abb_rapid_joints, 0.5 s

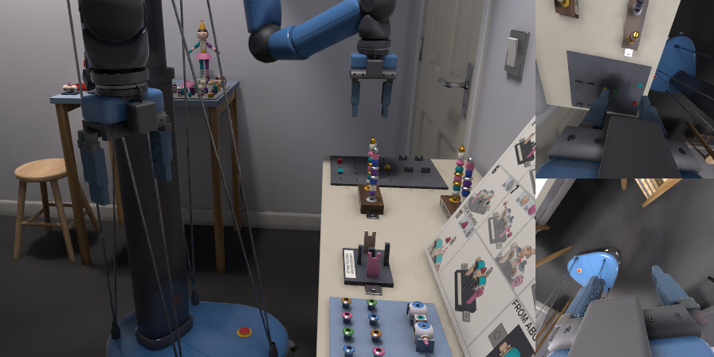R joints 34 2 113 0 -114 -34, 372 -410 168, 0 0 -100, 0 -100 0, 94. L joints -5 2 112 0 -114 -54, 436 184 167, 0 -1 -100, -86 -51 0, 54. Torso joints 842. Base. Camera 887 -777 403, -57 74 -36, 80 61 -1
T_ROB_R: MoveAbsJ [33.6,1.5,112.7,0.0,-114.3,-33.6], vmax, fine, tool0;
T_ROB_R: g_MoveTo 94.0;
T_ROB_L: MoveAbsJ [-4.9,2.3,111.6,0.4,-113.8,-54.4], vmax, fine, tool0;
T_ROB_L: g_MoveTo 54.2;
Set_torso [841.9];
Set_base [0.0,0.0,0.0];

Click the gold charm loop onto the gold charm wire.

T_ROB_R: MoveAbsJ [33.6,1.5,112.8,0.0,-114.3,-33.6], vmax, fine, tool0;
T_ROB_L: MoveAbsJ [-2.5,0.6,113.3,-0.2,-114.1,-57.0], vmax, fine, tool0;
T_ROB_L: g_MoveTo 94.0;
Set_base [0.0,-0.2,0.0];
